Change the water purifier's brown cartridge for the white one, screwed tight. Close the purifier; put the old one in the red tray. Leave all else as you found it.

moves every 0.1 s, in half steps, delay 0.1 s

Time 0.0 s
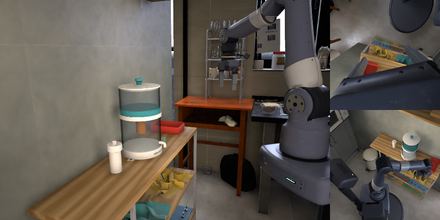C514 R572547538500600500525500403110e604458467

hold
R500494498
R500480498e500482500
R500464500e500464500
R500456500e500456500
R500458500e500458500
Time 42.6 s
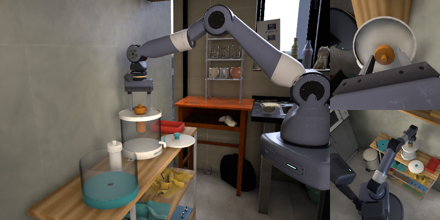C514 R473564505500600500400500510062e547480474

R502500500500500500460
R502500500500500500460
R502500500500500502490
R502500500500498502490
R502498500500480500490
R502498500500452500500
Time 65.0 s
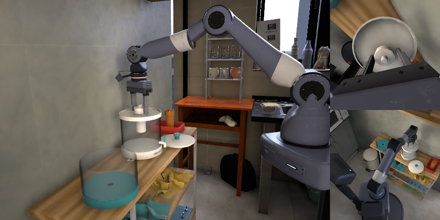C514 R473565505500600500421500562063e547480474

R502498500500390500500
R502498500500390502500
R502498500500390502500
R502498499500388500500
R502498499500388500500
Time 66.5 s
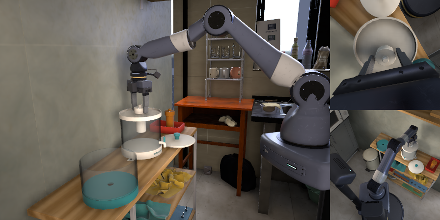C514 R473564505500600500583500445063e547480474

R502498499500402500500
R502498499500414502500
R502498500500446502500
R502498500500478500500
hold
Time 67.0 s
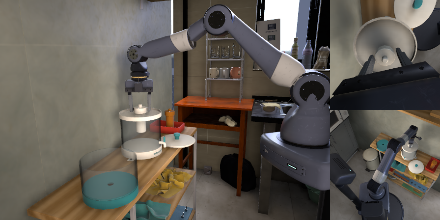C514 R473564505500600500600500503063e547480474

hold
R502498500500502500460
R502498500500502500460
R502500499500500500460
R502500499500500500490
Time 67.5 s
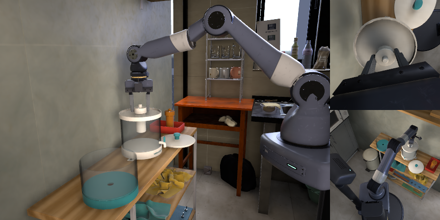C514 R473564505500600500600500503053e547480474

R502500499500502500490
R502500499500524500490
R502500499500554500500
R502500499500580500500
R502500499500600500500
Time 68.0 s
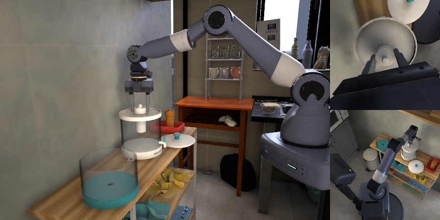C514 R473564505500600500597500477052e547480474

R500500500500608500500
R500500500500610500500
R500500500500612500500
R500500500500612500500
R500500500500612500500
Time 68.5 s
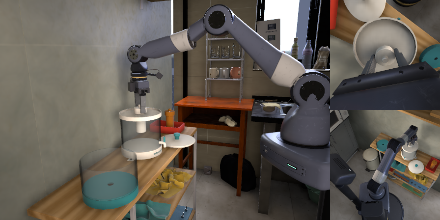C514 R473564505500600500532500405052e547480474

R500500500500610500500
R500500500500612500500
R500500502500610500500
R500500502500612500500
R500500502500612500500
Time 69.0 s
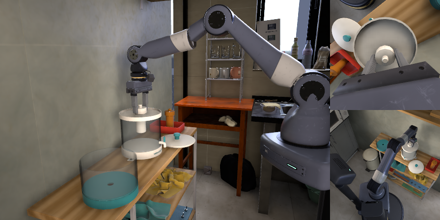C514 R473564504500600500427500431052e547480474

R500500502500612500500
R501500502500610500500
R501500502500610500500
R501500502500610500500
R501500502500612500500
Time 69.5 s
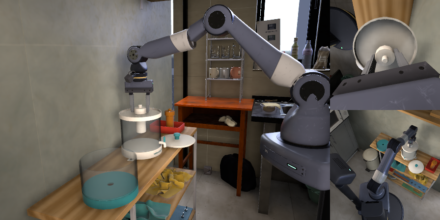C514 R473565504500600500404500528052e547480474

R501500502500612498500
R503500503500610498500
R503500503500610500500
R503500503498600500500
R503500503498586500500
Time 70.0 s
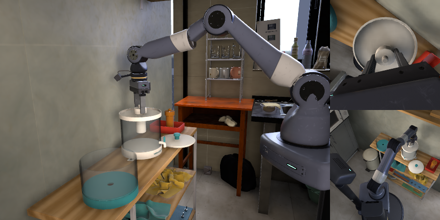C514 R473565505499600500472499596052e547479473

R504500501499554498500
R504500501498522500500
R504500501498504500500
hold
R504500501498500500514
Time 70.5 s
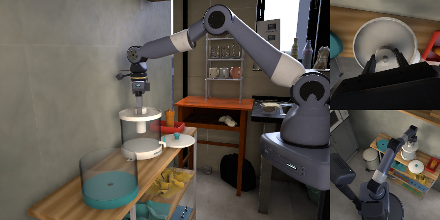C514 R473565505500600501497499600052e547480473

R504500501498500500511
hold
hold
R502496500500496500500
R502496500500474500500
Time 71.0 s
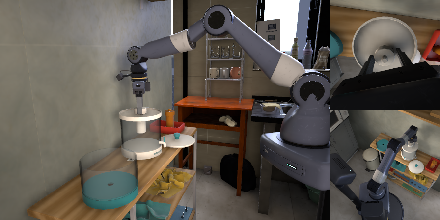C514 R473565505500600500497500600063e547480474

R502498499500446500500
R502500499500420500500
R502500499500400500500
R502498500500390502500
R502498500500390502500
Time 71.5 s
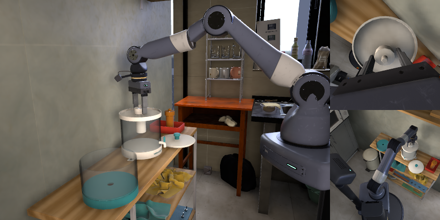C514 R473565505500600500436500577063e547480474

R502498500500390500500
R500498498502390500500
R500498498500388500500
R502498499500390500500
R502498500500388500500
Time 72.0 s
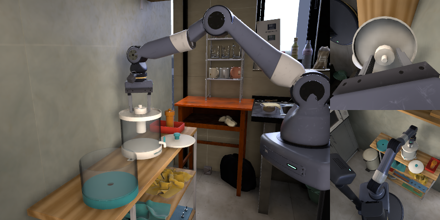C514 R473565505500600500404500474063e547480474

R502498500500388500500
R502498499500388500500
R504500499500388500500
R502498499500390502500
R502498500500390502500
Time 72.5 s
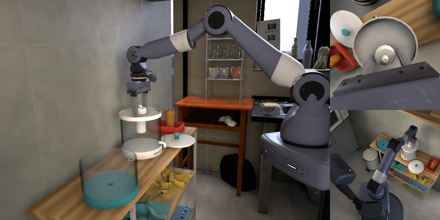C514 R473565505500600500464500407063e547480474

R502498500500388500500
R502498500500390500500
R502498500500390500500
R502498500500388500500
R502500499502388500500
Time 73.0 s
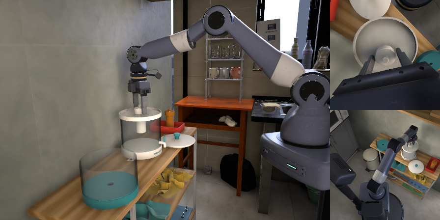C514 R473565505500600500561500421063e547480474

R502500499501388502500
R502498499500400502500
R502496500500416500500
R500498500500446500500
R500498500500478500500
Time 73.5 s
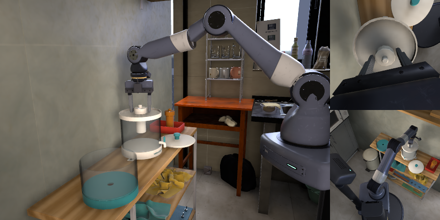C514 R473565505500600500600500499063e547480474

R502498499500496500500
hold
R502498499500500500460
R502498500500500500460
R502500500500500500460
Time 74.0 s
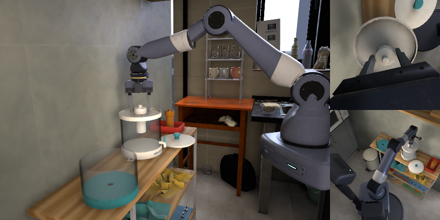C514 R473565505500600500600500504056e547480474

R502500500500500500490
R502500500500502500490
R502500500500524500490
R502500500500554500500
R502500500500582500500
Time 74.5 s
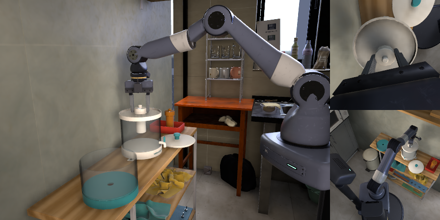C514 R473565505500600500599500485052e547480474

R502500500500600500500
R502500500500608500500
R502500500500610500500
R502500500500612500500
R500500500500612500500
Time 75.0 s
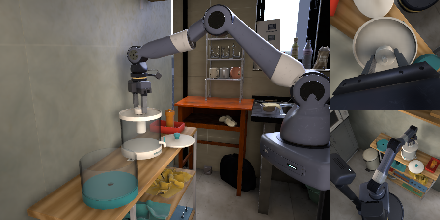C514 R473565505500600500550500414052e547480474

R500500500500610500500
R500500500500612500500
R500500500500612500500
R502500500500610500500
R501500502498610500500
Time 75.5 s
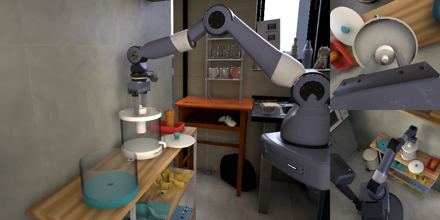C514 R473565505500600500451500413052e547480474

R501500502498610500500
R501500502500612500500
R501500502500612500500
R501500502500612500500
R501500502500612500500
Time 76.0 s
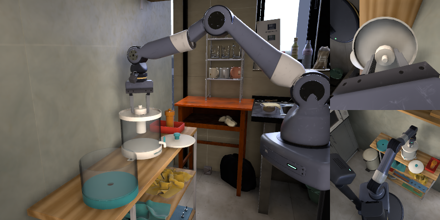C514 R473565505500600499400500498052e547480474

R501500502500610498500
R501500502500612498500
R501500502500612498500
R501500502500612498500
R502500500500600498500
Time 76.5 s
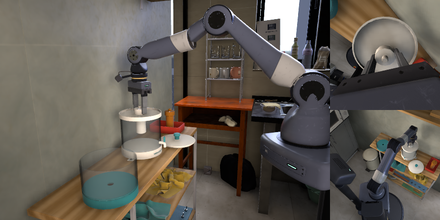C514 R473565505499600500447500585052e547480474

R502500500498586500500
R502500500498554500500
hold
hold
hold
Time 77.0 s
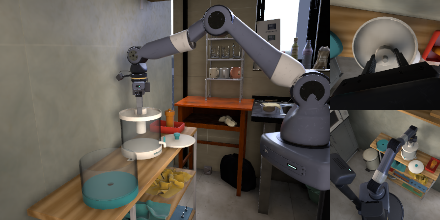C514 R473565505500600500497500600052e547480474

R502500500498500500515
R502500500500500500511
R502498500
hold
R502498499498492500500
R502498500498470500500
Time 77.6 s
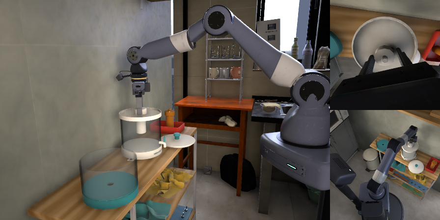C514 R473565505500600501497499600063e547480474

R502498500500444502500
R502498499500416502500
R502498499500396500500
R502498500502390500500
R502500500500388500500
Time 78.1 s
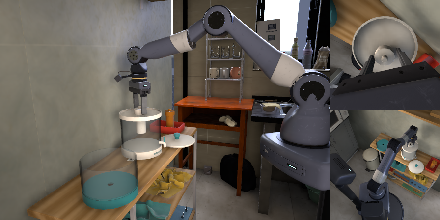C514 R473565505500600500441500581063e547480474

R502498499500388500500
R502498499500390502500
R502498499500388502500
R502498500500390500500
R502498500500388500500
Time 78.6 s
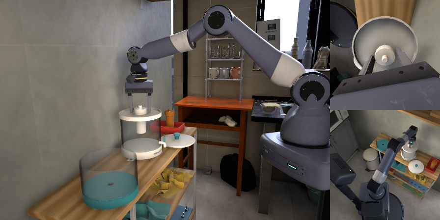C514 R473565505500600500402500479063e547480474

R502500499500390500500
R502500499500388500500
R502498500500388500500
R502498500500390502500
R502498500500390502500
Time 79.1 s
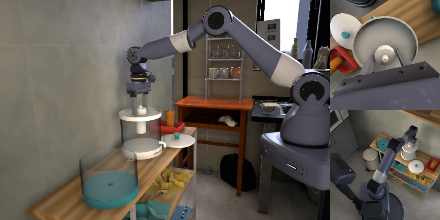C514 R473565505501600500459500409063e547480474

R502498499502388500500
R502498499502390500500
R502498499500388500500
R502498500500394500500
R500498500500412500500
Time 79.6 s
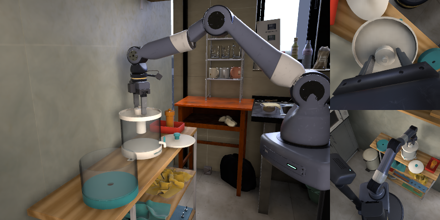C514 R473565505500600500557500418063e547480474

R500498500500440500500
R502500499500470502500
hold
hold
hold
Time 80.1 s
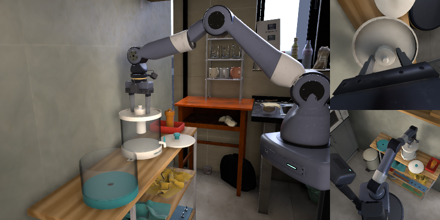C514 R473566505500600500588500453063e547480474

R502496500500500500460
R502496500500500500460
R502498500500500500460
R500500500500500500490
R500500500500500500490
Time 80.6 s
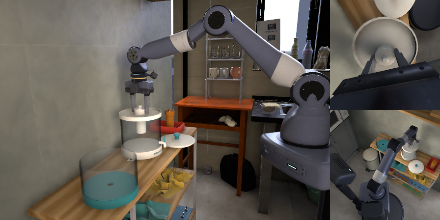C514 R473565505500600500588500453052e547480474

R502500500500500500490
R502500500500512500500
R502500500500540500500
R500500500500568500500
R500500500500590500500
R500500500500604498500
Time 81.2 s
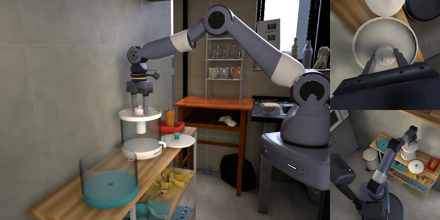C514 R473565505500600500572500431052e547480474

R500500500500610498500
R500500500500612500500
R500500500500612500500
R500500500500612500500
R500500502500612500500
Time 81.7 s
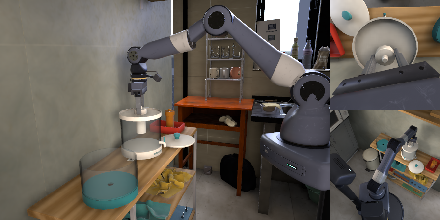C514 R473565505500600500470500405052e547480474

R500500502500612500500
R501500502500612500500
R501500502500612500500
R501500502500610500500
R501500502500612500500
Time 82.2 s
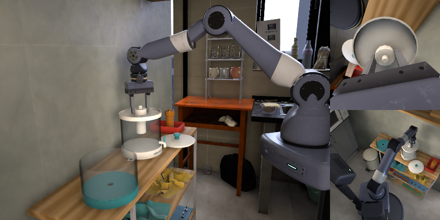C514 R473565505500600500403500478052e547480474

R501500502500612500500
R501500502500608500500
R501500502500594500500
R501500502500580500500
R501500502500568500500
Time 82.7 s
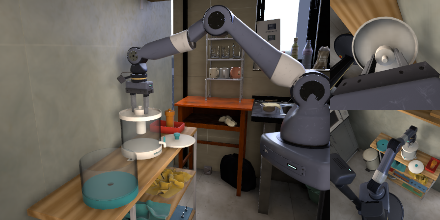C514 R473566505500600500425500566052e547480474

R501500502500554500500
R501500502500540500500
R501500502500528500500
R504500501500518500500
R504500501500512500500
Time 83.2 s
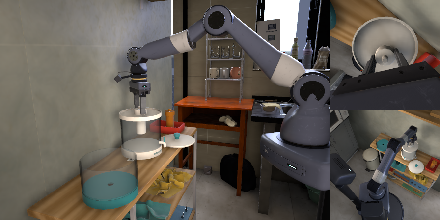C514 R473566505500600500454500589052e547480474

hold
hold
R504500501500504500500
R504500501500506500500
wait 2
R502500500500506500515
R502500500500506500511
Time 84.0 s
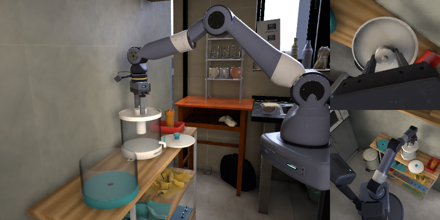C514 R473566505500600500458500591052e547480474

R502498500
hold
R502494500
R502478500
R502458499500496500500
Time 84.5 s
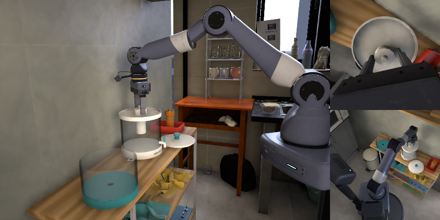C514 R473565505500600500461500592063e547480474

R501438490500474500500
R498430477500450500500
R493454445500428500500
R491488413500412500500
R488510394500406500500
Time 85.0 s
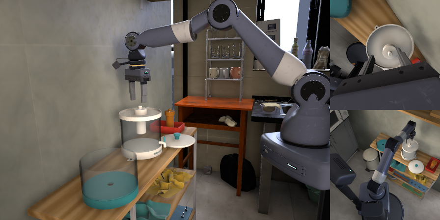C514 R472552494500600500420500561063e549474467

R487514389500408500500
R485518389500410500500
R485518389500408500500
R487518387498408500500
R487518389498408500500
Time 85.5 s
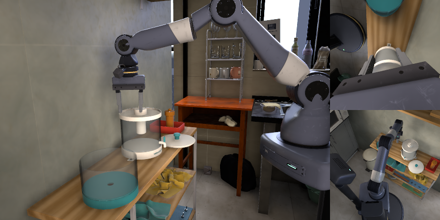C514 R468557467500600500401500487063e548473456

R487526398500406500500
R488536408500406500500
R492552432498410500500
R496564460498420501500
R501560482500444502500
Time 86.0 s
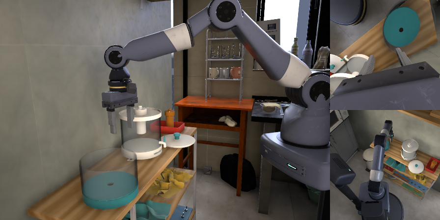C514 R464567443501600500444501417063e543478445

R503542497500470502500
R504520501
R501506502500498500500
hold
hold
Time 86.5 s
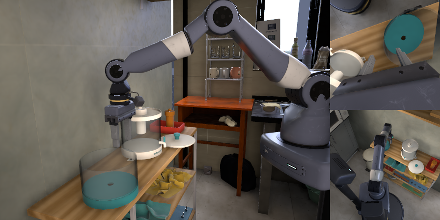C514 R464575442500600500463500407063e540481444

R504518501500500500463
R504538501
R501550502
R501550502
R504548501
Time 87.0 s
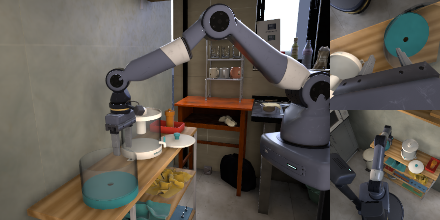C514 R464584442500600500463500407062e538484444

R504538501
R502522500
hold
hold
R502498500
